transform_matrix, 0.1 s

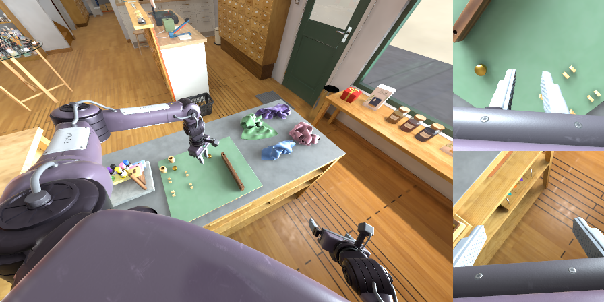R 370 -259 193, 64 0 -77, 1 -100 0, 110. L 468 314 172, 0 -8 -100, -100 4 -1, 32. Base. Camera 122 32 795, 55 25 -79, 41 -91 0
right matrix: 0.766 0.006 0.643 0.370 0.007 -1.000 0.000 -0.259 0.643 0.005 -0.766 0.193; gripper: 0.110
left matrix: -0.039 -0.999 0.002 0.468 -0.996 0.039 -0.083 0.314 0.083 -0.005 -0.997 0.172; gripper: 0.032
base: 0.000 0.000 0.000

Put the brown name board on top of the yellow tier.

right matrix: 0.766 0.006 0.643 0.370 0.007 -1.000 0.001 -0.260 0.643 0.004 -0.766 0.193
left matrix: -0.270 -0.963 -0.010 0.492 -0.961 0.270 -0.053 0.266 0.054 -0.004 -0.999 0.167
